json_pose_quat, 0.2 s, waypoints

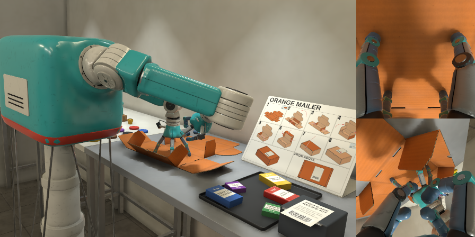R 410 -202 122, 1 67 -74, 0 74 67, 10, tips 0 -5 125, 19 0 91, 0 19 91, -19 0 91. L 454 -74 12, 0 0 -100, 71 71 0, 126, tips 0 73 123, 73 0 123, 0 -74 123, -73 0 123. Base. Camera -454 -991 448, 70 68 -21, 71 -71 4
{"right": {"position": [0.410, -0.202, 0.122], "rotation": [0.003, -0.001, 0.934, 0.357], "gripper": 0.010, "thumb": [0.000, -0.005, 0.125], "index": [0.019, 0.000, 0.091], "middle": [0.000, 0.019, 0.091], "ring": [-0.019, 0.000, 0.091]}, "left": {"position": [0.454, -0.074, 0.012], "rotation": [0.001, 0.382, 0.924, 0.002], "gripper": 0.126, "thumb": [0.000, 0.073, 0.123], "index": [0.073, 0.000, 0.123], "middle": [0.000, -0.074, 0.123], "ring": [-0.073, 0.000, 0.123]}, "base": [0.000, 0.000, 0.000]}

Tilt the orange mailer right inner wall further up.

{"right": {"position": [0.420, -0.226, 0.119], "rotation": [0.002, 0.000, 0.934, 0.358], "gripper": 0.006, "thumb": [0.000, 0.000, 0.123], "middle": [0.000, 0.020, 0.091]}, "left": {"position": [0.452, -0.073, 0.002], "rotation": [0.000, 0.383, 0.924, 0.006], "gripper": 0.118, "thumb": [0.000, 0.070, 0.124], "index": [0.067, 0.000, 0.126], "middle": [0.000, -0.066, 0.126], "ring": [-0.070, 0.000, 0.125]}}
